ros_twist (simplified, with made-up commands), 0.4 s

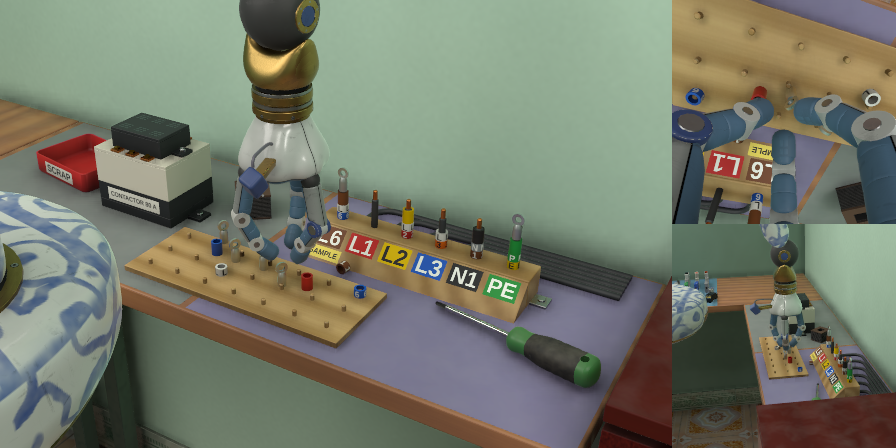R 452 -3 773, 0 -1 -100, 12 99 -1, 18, tips 0 -17 146, 15 8 146, -14 8 146. Base. Camera -151 -544 1243, 69 54 -48, 62 -78 1

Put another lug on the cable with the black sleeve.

twist: {linear: {x: -0.004, y: 0.004, z: -0.004}, angular: {x: 0.00, y: 0.00, z: 0.00}}
gripper: {position: 0.018}
thumb: {thumb_x: 0.000, thumb_y: 0.000, thumb_z: 0.000}
index: {index_x: 0.000, index_y: 0.000, index_z: 0.000}
middle: {middle_x: 0.000, middle_y: 0.000, middle_z: 0.000}
cmd_vel: {linear: {x: 0.000, y: 0.000}, angular: {z: 0.000}}
